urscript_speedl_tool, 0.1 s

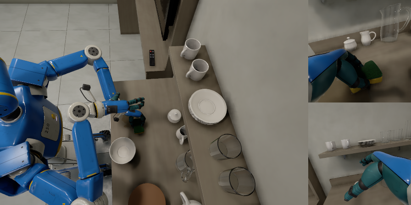R -45 658 340, 39 59 71, 92 -22 -33, 96, tips 15 -12 123, 21 106 124, 4 106 125. L -2 1043 343, 26 84 -47, -95 14 -28, 38, tips 15 -14 125, 21 -66 126, 4 -67 126. Base. Camera 1067, 8 90 44, 100 -9 0

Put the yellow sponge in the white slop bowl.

speedl(in_tool([0.000, 0.000, 0.000, 0.00, 0.00, 0.00]), a=5) # right
rq_move(0) # right
set_thumb([0.000, 0.000, 0.000]) # right
set_index([0.000, 0.000, 0.000]) # right
set_middle([0.000, 0.000, 0.000]) # right
speedl(in_tool([0.002, 0.165, -0.027, 0.00, 0.00, 0.00]), a=5) # left
rq_move(195) # left
set_thumb([0.000, 0.000, 0.000]) # left
set_index([0.000, 0.000, 0.000]) # left
set_middle([0.000, 0.000, 0.000]) # left
set_base([0.000, 0.000, 0.00])
